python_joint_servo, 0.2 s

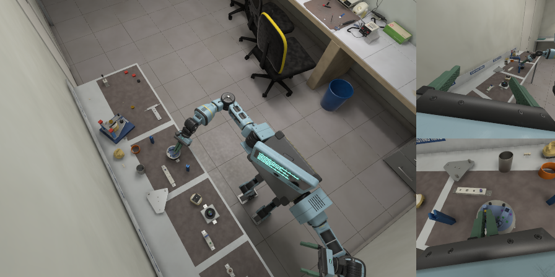R joints 142 99 -109 111 -86 44 -10, 511 -500 930, 71 24 -66, 32 -95 1, 6. L joints 33 73 64 118 -51 70 -26, 346 386 1273, 67 -74 -7, -71 -62 -33, 110. Torso joints 341. Base. Camera 779 183 2513, -28 -36 -89, -84 54 4
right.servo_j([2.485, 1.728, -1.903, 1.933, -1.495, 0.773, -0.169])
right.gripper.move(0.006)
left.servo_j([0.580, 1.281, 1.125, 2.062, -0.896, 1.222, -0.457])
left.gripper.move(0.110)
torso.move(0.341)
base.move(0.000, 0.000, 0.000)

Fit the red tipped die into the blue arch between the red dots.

right.servo_j([2.485, 1.727, -1.903, 1.927, -1.481, 0.774, -0.188])
right.gripper.move(0.024)
